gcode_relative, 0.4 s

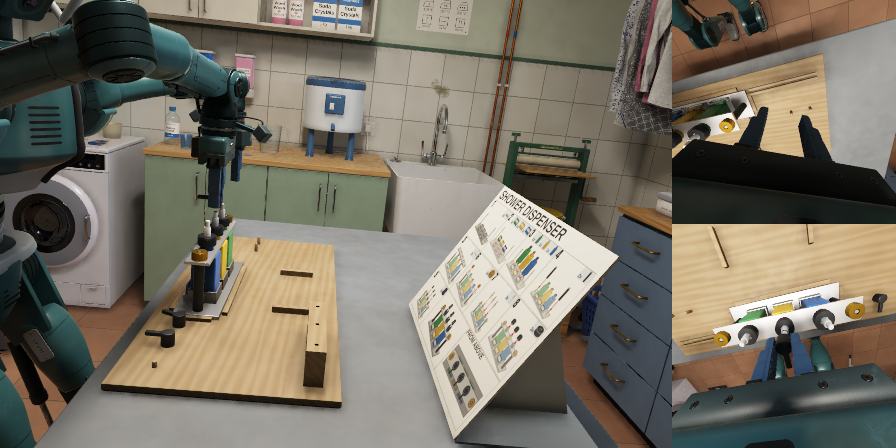R 409 -4 190, 0 0 -100, 0 -100 0, 20. L 391 238 186, 1 -1 -100, 46 89 -1, 44. Base. Camera 590 -981 426, 5 96 -26, 99 -2 10

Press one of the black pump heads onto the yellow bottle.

T1 G91 G1 X0.0 Y0.0 Z0.0 A-0.1 B0.0 C-0.5 S0.0
T2 G91 G1 X-0.2 Y4.9 Z-1.5
